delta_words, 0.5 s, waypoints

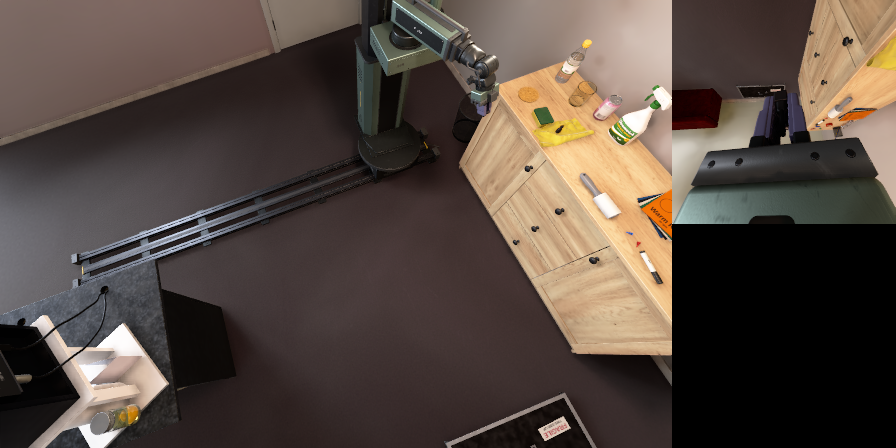R 530 1112 932, 21 92 -33, 84 0 54, 13. Base. Camera 2144, -8 93 37, 100 8 0

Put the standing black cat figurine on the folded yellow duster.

R right 195 away 24 close 10 B500500500
